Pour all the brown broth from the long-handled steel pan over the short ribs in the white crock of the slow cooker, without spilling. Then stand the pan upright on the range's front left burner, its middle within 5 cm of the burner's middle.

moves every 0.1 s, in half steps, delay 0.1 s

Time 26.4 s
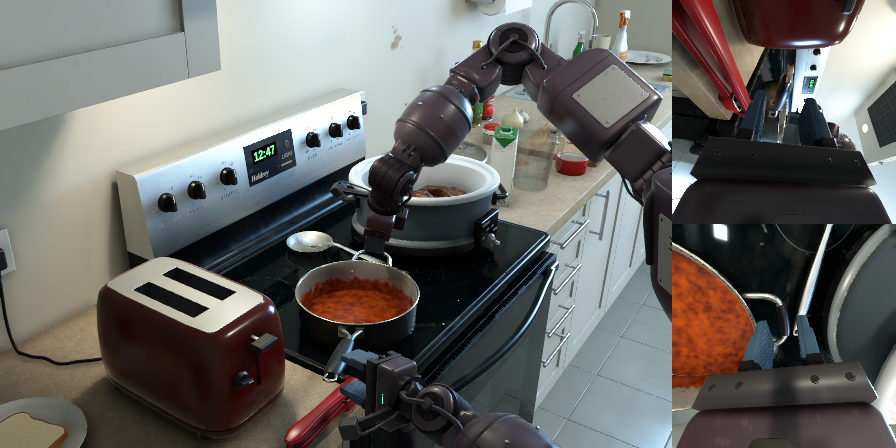C526 R521665579487594533524471593031e587575603 L506667471432514572503402522042e591657372

R508412477502502499540 L550464449500500500540
R507418481499500498540 L547464452500500500538
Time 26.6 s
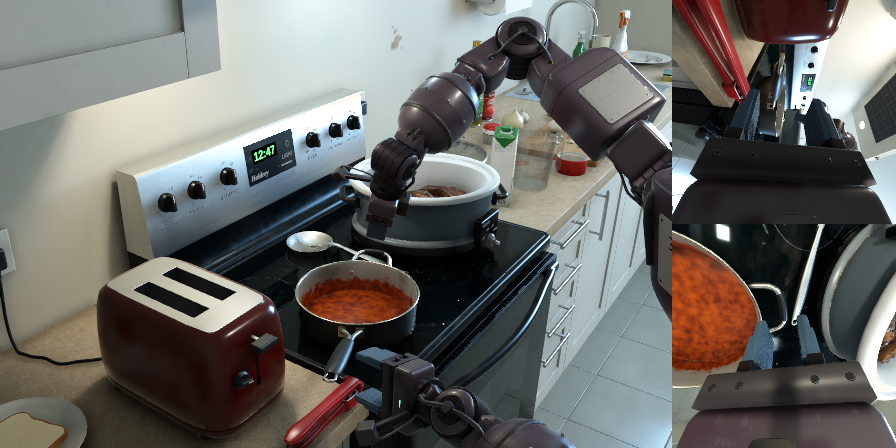C526 R522656576487594533524471593040e590573604 L512664466432514572503402522063e595655365

R504426484499500498540 L540462456
R505442488500500500533 L532468466
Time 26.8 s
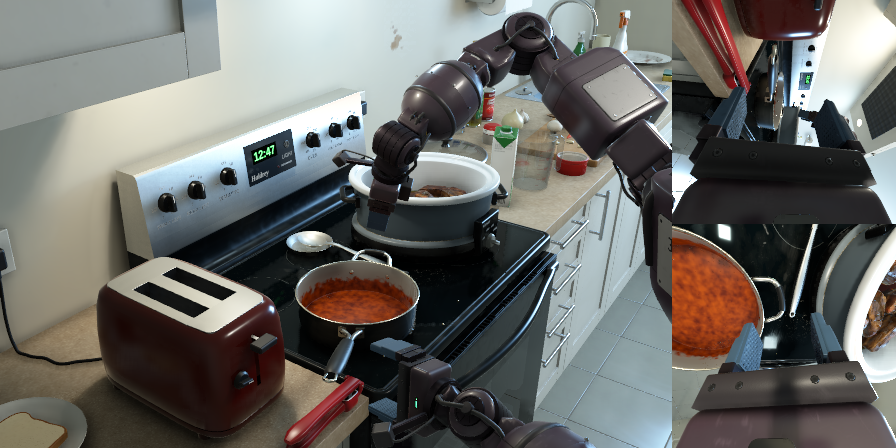C526 R523647574487594532524471593068e593571605 L517660461432514572503402522092e599652359

R502460491 L519476480
R501480496 L511488489
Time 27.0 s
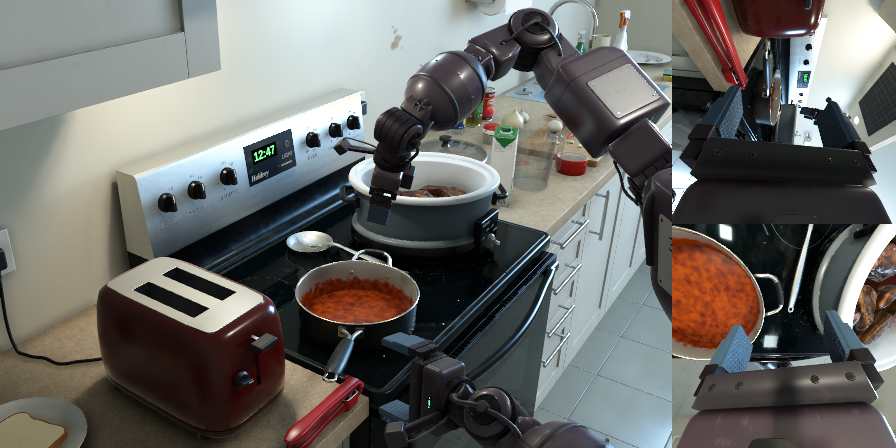C526 R523641573487594533524471593094e594569605 L520657457432514572503402522094e602649355

R499492498
hold
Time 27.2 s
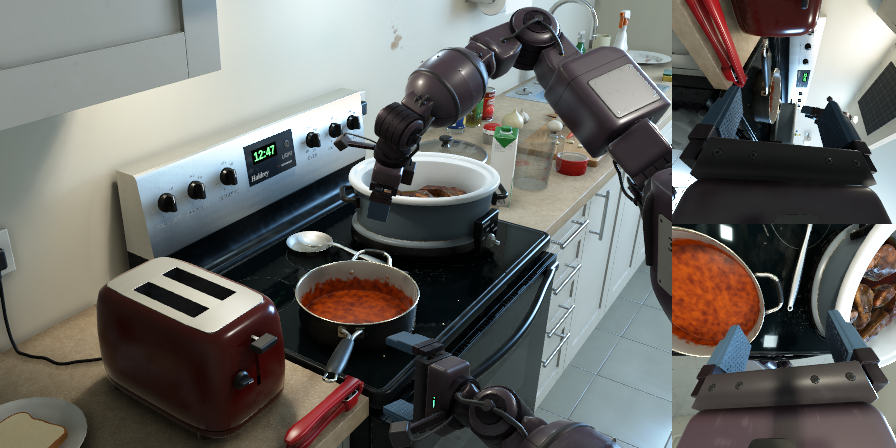C526 R523640573487594533524471593094e595568605 L521656456432514572503402522094e603648354

hold
hold
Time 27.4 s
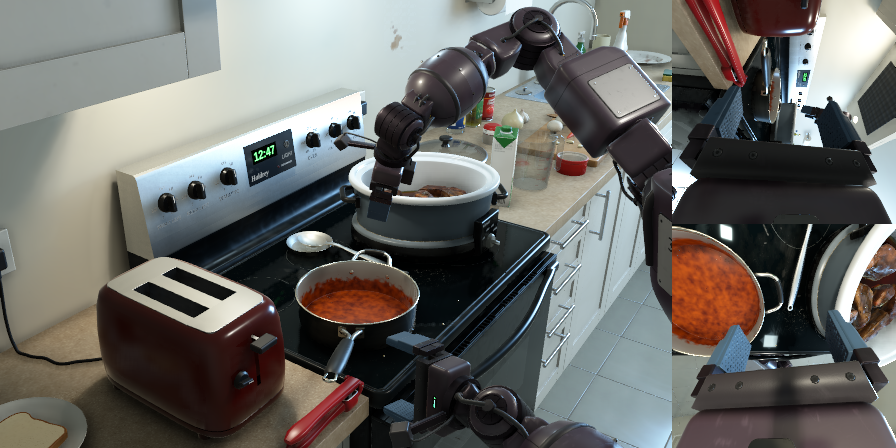C526 R523640573487594533524471593094e595568605 L521656456432514572503402522094e604647353

hold
hold
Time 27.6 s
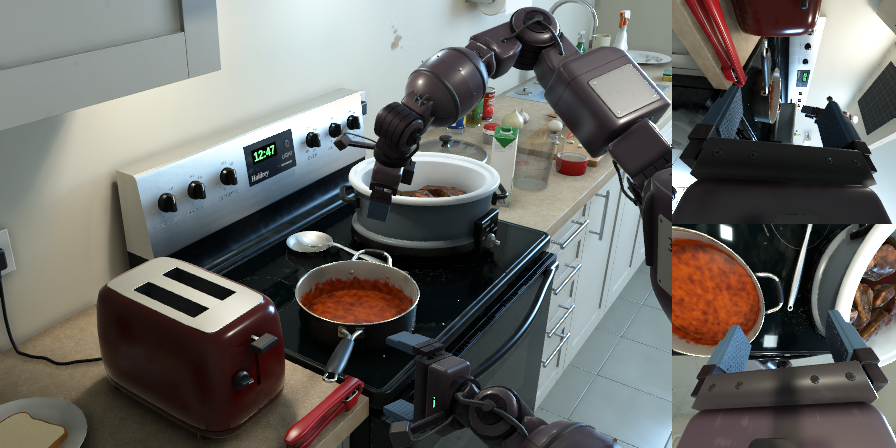C526 R523640573487594533524471593094e595568605 L521656456432514572503402522094e604647353

hold
hold
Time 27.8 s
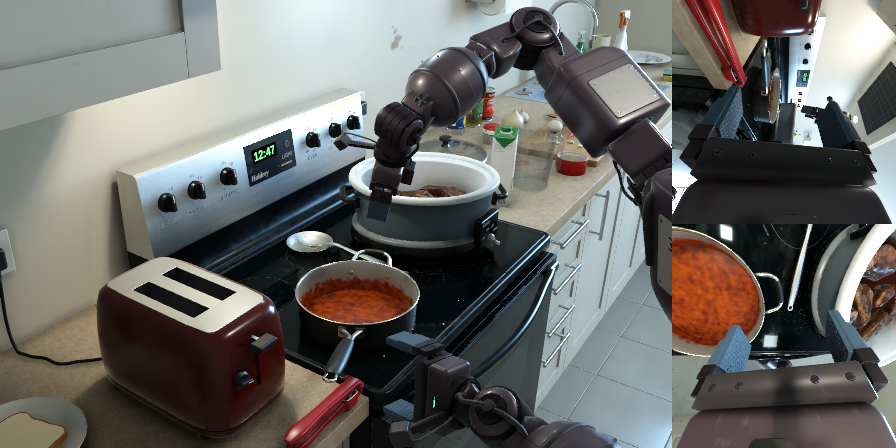C526 R523640573487594533524471593094e595568605 L521656456432514572503402522094e604647353

hold
hold
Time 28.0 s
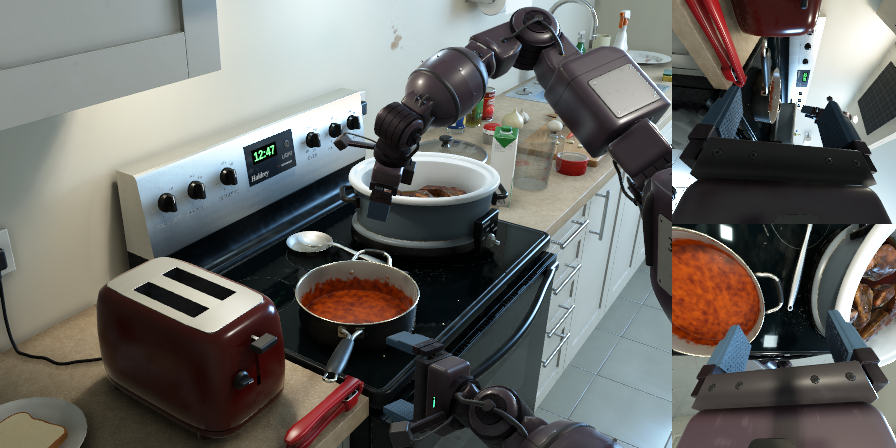C526 R523640573487594533524471593094e595568605 L521656456432514572503402522094e604647353

hold
hold
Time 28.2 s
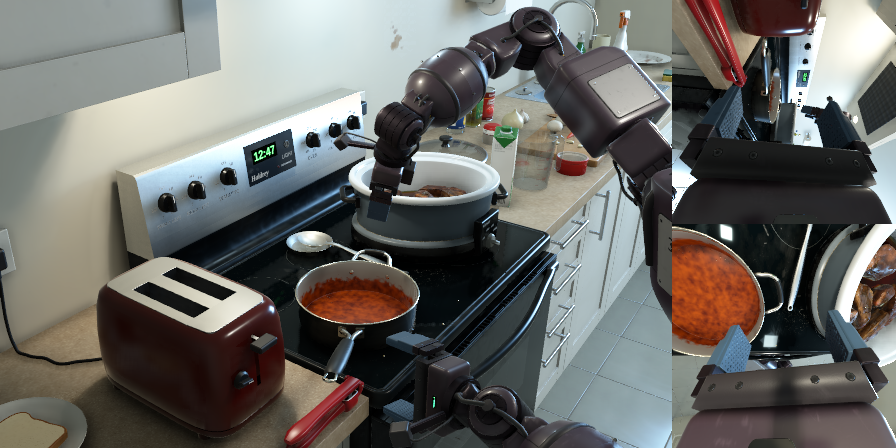C526 R523640573487594533524471593094e595568605 L521656456432514572503402522094e604647354

hold
hold
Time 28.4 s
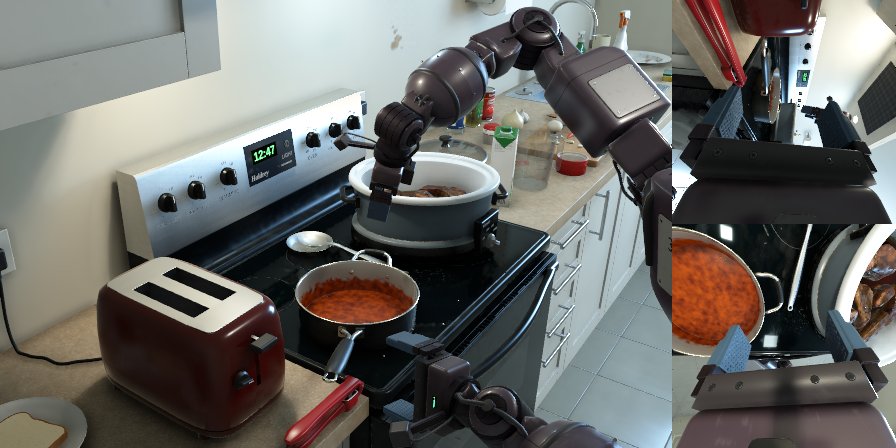C526 R523640573487594533524471593094e595568605 L521656456432514572503402522094e604647354

hold
hold
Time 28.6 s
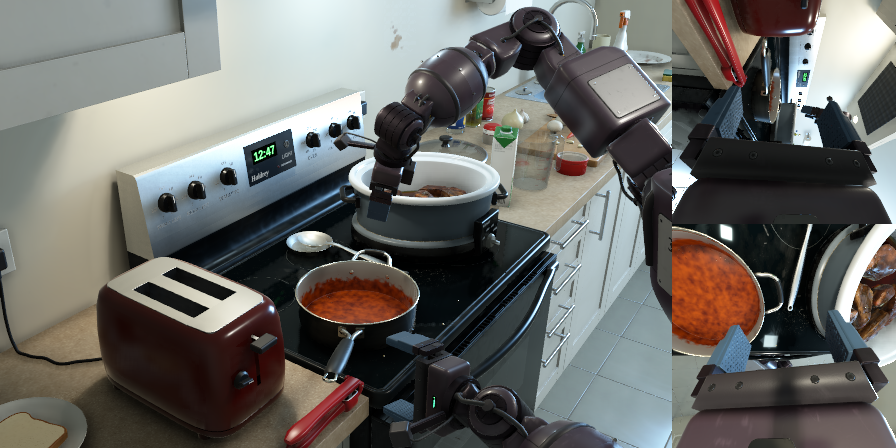C526 R523640573487594533524471593094e595568605 L521656456432514572503402522094e604647354

done
